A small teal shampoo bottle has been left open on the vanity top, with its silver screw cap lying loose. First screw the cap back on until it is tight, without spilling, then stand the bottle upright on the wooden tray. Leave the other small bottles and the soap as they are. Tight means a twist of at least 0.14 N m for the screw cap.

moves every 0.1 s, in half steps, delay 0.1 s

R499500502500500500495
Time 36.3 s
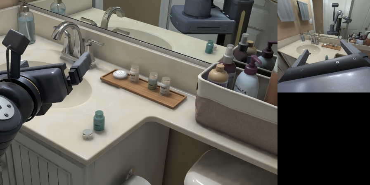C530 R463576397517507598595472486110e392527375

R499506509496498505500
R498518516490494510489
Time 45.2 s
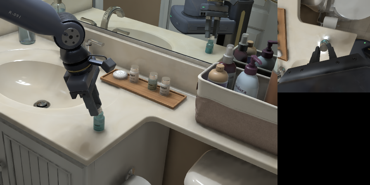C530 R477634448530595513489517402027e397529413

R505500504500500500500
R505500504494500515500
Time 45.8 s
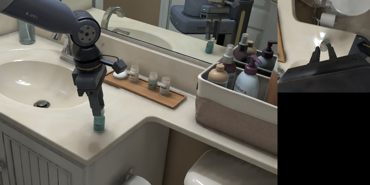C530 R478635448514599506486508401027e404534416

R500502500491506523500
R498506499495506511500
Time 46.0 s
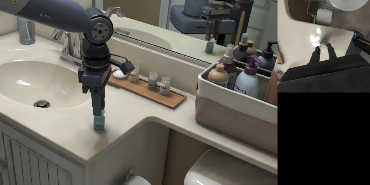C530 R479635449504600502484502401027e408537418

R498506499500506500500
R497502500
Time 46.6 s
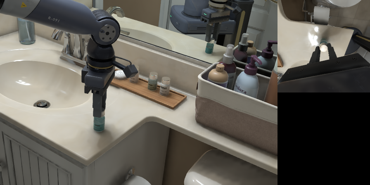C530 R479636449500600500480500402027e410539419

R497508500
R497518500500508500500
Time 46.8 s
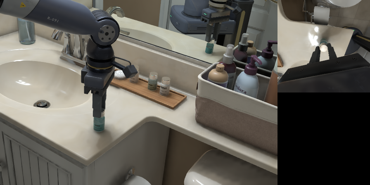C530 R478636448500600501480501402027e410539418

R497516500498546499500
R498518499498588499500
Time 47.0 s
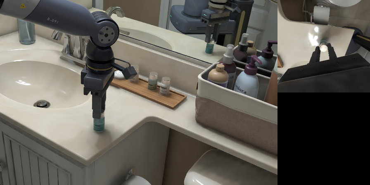C530 R478637449500600501478501402027e411539419

R500518500500606500500
R498518499499612502500
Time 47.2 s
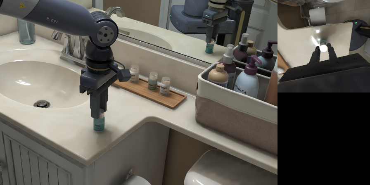C530 R478637449501600501449501414027e410539419

R498520499499612502500
R498520499499610502500
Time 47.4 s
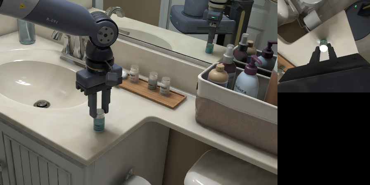C530 R478637449501600501418501443027e411539419

R498518499499610502500
R498518499499610502500
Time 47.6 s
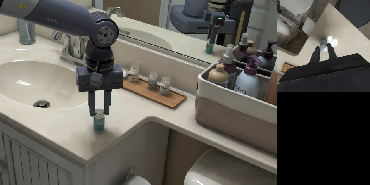C530 R479637449501600501402501481027e411539419

R498520499499612502500
R498520499500612500500
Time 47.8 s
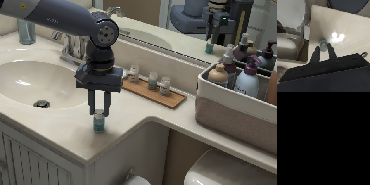C530 R479637449501600500403501522027e411540419

R498520499500614500500
R498520499499612502500
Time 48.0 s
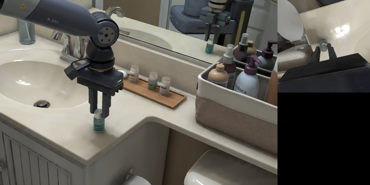C530 R479638449501600500420500560027e411540419

R498520499500612503500
R498520499500612500500
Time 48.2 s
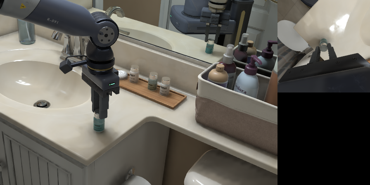C530 R479638449501600500451500587027e411540419

R498520499500614500500
R498520499499612502500
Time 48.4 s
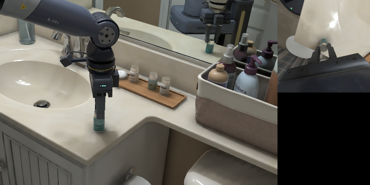C530 R479638448501600500490500600027e411540419

R498518499499612502500
R497518498500612500500
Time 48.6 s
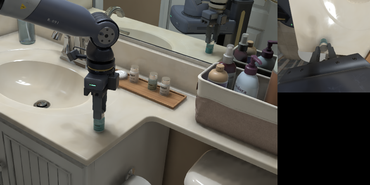C530 R479638448500600500532500595027e411540419

R497520498500612500500
R497520500499610502500
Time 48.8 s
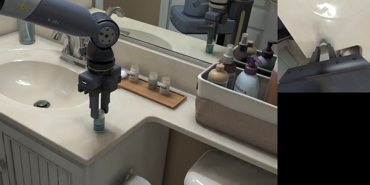C530 R479638448501600501568499573027e411540419

R497518500499612502500
R496516499500604500500
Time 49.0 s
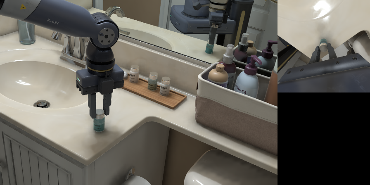C530 R479638448500600501592500539027e411540419

R497510500500566500500
R498502499499522502510
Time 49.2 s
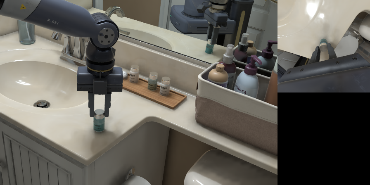C530 R479638448501600501600499500027e411540419

hold
R498500499500502500500
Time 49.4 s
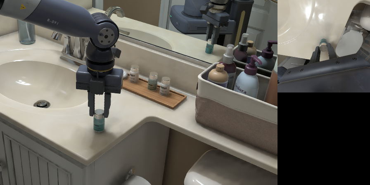C530 R479638448500600500600500491031e411540419

R497498500
R497496500
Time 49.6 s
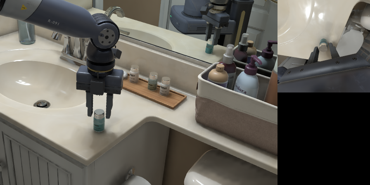C530 R479638448500600500600500491037e411540419

R499484502
R499472502
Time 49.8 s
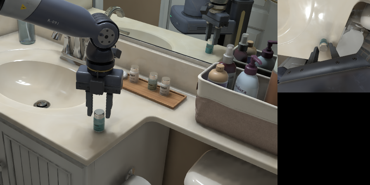C530 R478638448500600500600500490037e411540419

R499478502
R500494500500500500477
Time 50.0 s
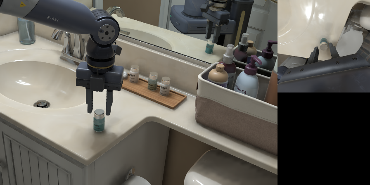C530 R478635448500600500600500490037e410539418

hold
hold
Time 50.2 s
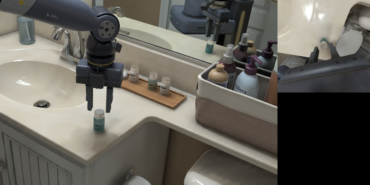C530 R479634448500600500600500490036e410539418

hold
hold
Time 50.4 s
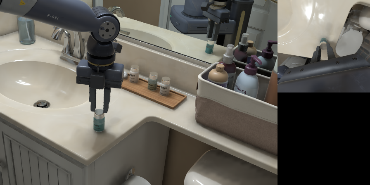C530 R479634448500600500600500490018e410539418

hold
R497500500
R497504500
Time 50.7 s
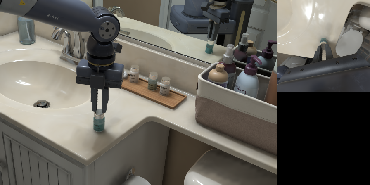C530 R479634448500600500600500490014e410539418

R497508500
R498516499
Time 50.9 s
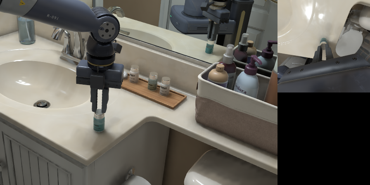C530 R479635448500600500600500490014e410539418

R498522499
R498530499500508500500
